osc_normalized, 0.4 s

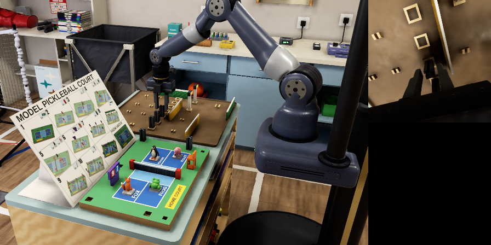R 596 -152 61, -1 0 -100, -100 3 1, 32. Base. Camera 120 1118 656, 25 -86 -44, -96 -29 1

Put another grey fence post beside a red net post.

[-0.001, 0.002, -0.036, 0.000, 0.000, 0.000, 0.42, 0.000, 0.000, 0.000]
